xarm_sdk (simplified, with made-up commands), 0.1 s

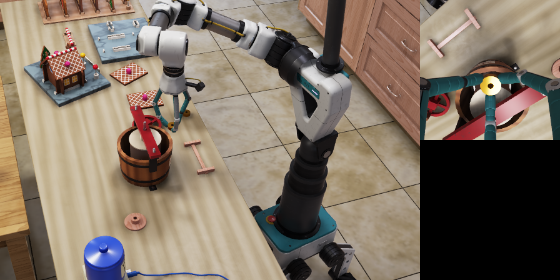R 541 -93 220, -1 0 -100, 97 24 -1, 23, tips 0 -17 199, 15 10 199, -16 10 199. Base. Camera 1202 1118 1435, -41 -61 -68, -86 50 6
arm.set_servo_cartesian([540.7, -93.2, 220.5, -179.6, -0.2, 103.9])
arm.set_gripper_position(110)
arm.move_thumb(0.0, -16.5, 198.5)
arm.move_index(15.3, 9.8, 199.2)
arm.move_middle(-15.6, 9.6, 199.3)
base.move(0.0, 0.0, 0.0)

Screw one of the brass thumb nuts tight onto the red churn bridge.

arm.set_servo_cartesian([578.8, -62.3, 224.9, -180.1, -0.1, 106.1])
arm.set_gripper_position(39)
arm.move_thumb(0.0, -0.8, 193.2)
arm.move_index(-5.7, -3.3, 190.5)
arm.move_middle(5.7, -3.2, 190.5)
base.move(0.1, -0.1, 0.0)
